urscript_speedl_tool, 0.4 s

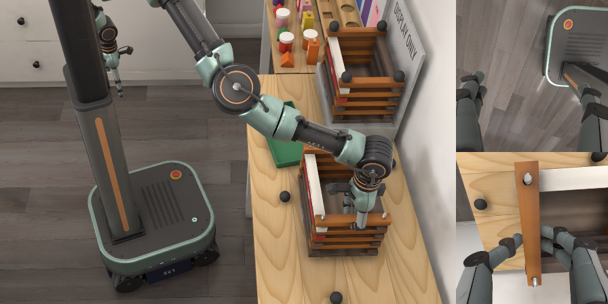R 306 1085 698, 0 100 2, -2 -2 100, 22, tips 0 -20 145, 12 18 147, -12 19 147. L -407 1367 1478, 0 100 0, 36 0 -93, 126, tips 0 75 145, 12 -74 147, -12 -74 147. Base. Camera 2044, 1 77 64, 100 -1 0

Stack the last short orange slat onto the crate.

speedl(in_tool([-0.001, 0.005, -0.035, -0.01, 0.01, 0.01]), a=5) # right
rq_move(172) # right
set_thumb([0.000, -0.022, 0.001]) # right
set_index([0.000, 0.023, 0.001]) # right
set_middle([0.000, 0.023, 0.001]) # right
speedl(in_tool([0.000, 0.000, 0.000, 0.00, 0.00, 0.00]), a=5) # left
rq_move(0) # left
set_thumb([0.000, 0.000, 0.000]) # left
set_index([0.000, 0.000, 0.000]) # left
set_middle([0.000, 0.000, 0.000]) # left
set_base([0.000, 0.000, 0.000])
